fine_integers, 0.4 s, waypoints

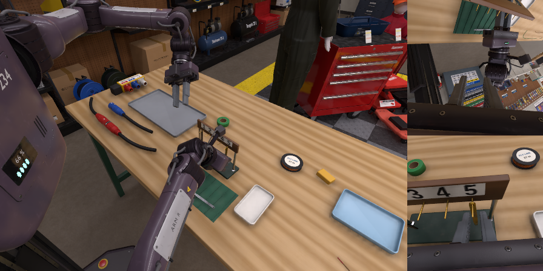R 535 195 917, 61 39 -69, 54 -84 0, 16. L 404 302 1101, -17 -78 -60, 75 -49 43, 28. Camera 356 -288 1484, 15 73 -67, 98 -21 0
53452,19538,91660,-25882,-7676,-11086,1629,40426,30160,110143,21192,8778,-6609,2799

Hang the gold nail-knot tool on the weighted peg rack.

50721,17844,93253,-25886,-7676,-11085,5029,40430,30165,110137,21193,8778,-6610,2799
